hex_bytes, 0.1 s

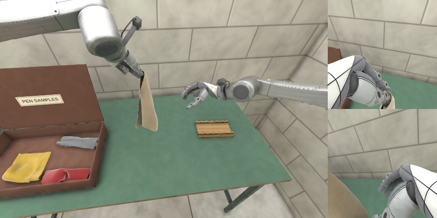R 102 418 493, -74 67 -9, -12 0 99, 49, tips 13 18 134, 25 84 135, 7 83 135, -11 43 71. L -94 276 489, 49 83 26, 62 -12 -78, 0, tips 17 -44 135, 26 -54 136, 5 -48 134, -11 -46 60. Base. Camera 1511, 0 69 73, 100 0 0

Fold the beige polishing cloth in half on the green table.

8008008008008008008648008008008008008008008008008008008007EE80680084B7B3770FFF800800800800800800800800800800800800800800800
